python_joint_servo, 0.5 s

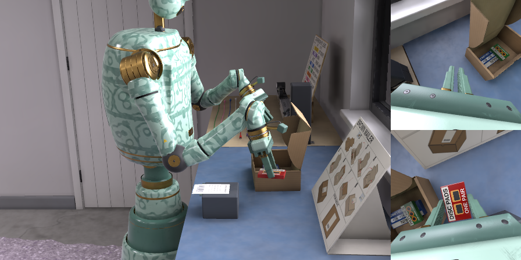R joints 22 6 -10 112 60 -140 68, 476 -215 105, 31 -1 -95, -3 -100 0, 53. L joints 6 36 -15 139 57 -96 32, 418 203 169, 64 -27 -72, -54 -83 -17, 10. Torso joints 382. Base. Camera 638 -1770 702, -25 93 -28, 97 24 -4
right.servo_j([0.384, 0.112, -0.182, 1.948, 1.047, -2.449, 1.190])
right.gripper.move(0.053)
left.servo_j([0.105, 0.632, -0.260, 2.432, 0.996, -1.667, 0.567])
left.gripper.move(0.010)
torso.move(0.382)
base.move(0.000, 0.000, 0.000)

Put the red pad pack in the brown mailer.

right.servo_j([0.418, -0.084, -0.476, 1.887, 0.941, -2.472, 1.277])
right.gripper.move(0.046)
left.servo_j([0.104, 0.632, -0.259, 2.432, 0.996, -1.666, 0.566])
